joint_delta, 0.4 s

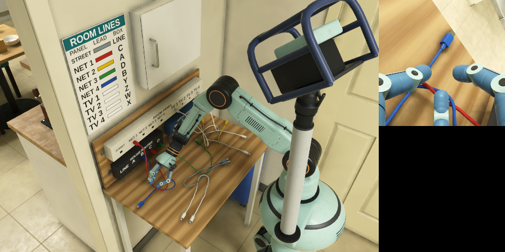R joints -7 51 97 -101 -49 97, 517 254 64, 7 76 -64, 91 21 35, 28, tips 0 -22 147, 19 11 146, -19 10 147. Torso joints 301. Base. Camera -186 913 1200, 46 -61 -64, -80 -60 -1

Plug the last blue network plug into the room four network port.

R487518403391452590501t500499500i500500500m500500500 B500500500
